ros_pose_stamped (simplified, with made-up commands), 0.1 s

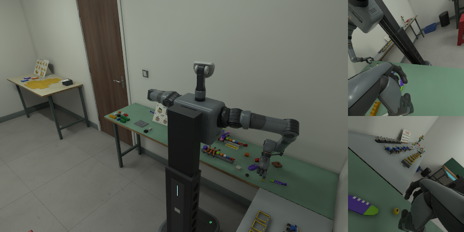R 286 -403 830, -1 0 -100, -100 -8 1, 14, tips 17 25 108, 26 67 109, 6 44 75, -13 40 67. L 397 519 923, -2 -2 -100, 59 81 -3, 14, tips 18 -25 108, 26 -67 109, 6 -44 75, -13 -40 67. Base. Camera -986 -601 1889, 70 54 -46, 61 -79 0
right_pose: {position: {x: 0.2860, y: -0.4029, z: 0.8301}, orientation: {x: 0.735, y: -0.679, z: -0.004, w: 0.004}}
right_gripper: {position: 0.0139}
right_thumb: {thumb_x: 0.0175, thumb_y: 0.0252, thumb_z: 0.1078}
right_index: {index_x: 0.0258, index_y: 0.0672, index_z: 0.1090}
right_middle: {middle_x: 0.0056, middle_y: 0.0440, middle_z: 0.0749}
right_ring: {ring_x: -0.0131, ring_y: 0.0403, ring_z: 0.0668}
left_pose: {position: {x: 0.3968, y: 0.5195, z: 0.9230}, orientation: {x: -0.311, y: -0.950, z: 0.011, w: 0.007}}
left_gripper: {position: 0.0135}
left_thumb: {thumb_x: 0.0175, thumb_y: -0.0255, thumb_z: 0.1078}
left_index: {index_x: 0.0258, index_y: -0.0671, index_z: 0.1089}
left_middle: {middle_x: 0.0056, middle_y: -0.0440, middle_z: 0.0749}
left_ring: {ring_x: -0.0131, ring_y: -0.0400, ring_z: 0.0666}
base: {forward: 0.0000, left: 0.0000, turn_left: 0.000}

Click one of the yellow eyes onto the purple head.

right_pose: {position: {x: 0.2857, y: -0.4039, z: 0.8082}, orientation: {x: 0.731, y: -0.682, z: -0.004, w: 0.000}}
right_gripper: {position: 0.0141}
right_thumb: {thumb_x: 0.0177, thumb_y: 0.0255, thumb_z: 0.1072}
right_index: {index_x: 0.0256, index_y: 0.0674, index_z: 0.1090}
right_middle: {middle_x: 0.0056, middle_y: 0.0439, middle_z: 0.0742}
right_ring: {ring_x: -0.0131, ring_y: 0.0403, ring_z: 0.0665}
left_pose: {position: {x: 0.3968, y: 0.5201, z: 0.9225}, orientation: {x: -0.311, y: -0.950, z: 0.011, w: 0.007}}
left_gripper: {position: 0.0136}
left_thumb: {thumb_x: 0.0175, thumb_y: -0.0250, thumb_z: 0.1081}
left_index: {index_x: 0.0262, index_y: -0.0674, index_z: 0.1094}
left_middle: {middle_x: 0.0056, middle_y: -0.0440, middle_z: 0.0750}
left_ring: {ring_x: -0.0133, ring_y: -0.0399, ring_z: 0.0667}
